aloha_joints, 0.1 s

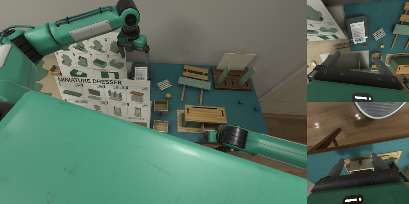R joints 51 53 -102 126 -151 68 74, 372 -204 47, 24 6 -97, -25 97 0, 90. L joints 65 50 -68 107 75 -97 53, 557 260 260, 0 0 -100, 0 -100 0, 110. Torso joints 743. Base. Camera 115 20 753, 44 15 -88, 32 -95 0
[1.127, 0.871, -1.184, 1.875, 1.312, -1.688, 0.933, 1.00, 0.891, 0.932, -1.785, 2.202, -2.641, 1.179, 1.291, 0.82, 0.743, 0.000, 0.000, 0.000]

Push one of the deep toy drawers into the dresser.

[1.127, 0.869, -1.184, 1.871, 1.311, -1.688, 0.931, 1.00, 0.874, 1.007, -1.786, 2.217, -2.691, 1.118, 1.274, 0.82, 0.743, 0.000, 0.000, 0.000]
